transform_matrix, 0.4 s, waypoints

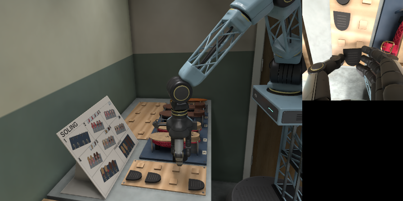R 587 366 91, 0 -3 -100, -8 -100 3, 45, tips 0 -35 175, 30 33 178, 0 34 178, -30 23 176. Camera 593 1146 604, 12 -94 -33, -99 -10 -6
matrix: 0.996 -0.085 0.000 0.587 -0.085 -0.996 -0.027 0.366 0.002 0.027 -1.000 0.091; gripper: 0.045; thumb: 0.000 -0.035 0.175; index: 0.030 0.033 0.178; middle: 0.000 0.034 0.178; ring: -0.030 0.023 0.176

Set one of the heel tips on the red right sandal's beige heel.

matrix: 0.992 -0.125 -0.009 0.523 -0.126 -0.992 -0.033 0.250 -0.004 0.034 -0.999 0.142; gripper: 0.030; thumb: 0.000 -0.019 0.170; index: 0.030 0.021 0.175; middle: 0.000 0.020 0.175; ring: -0.030 0.021 0.176
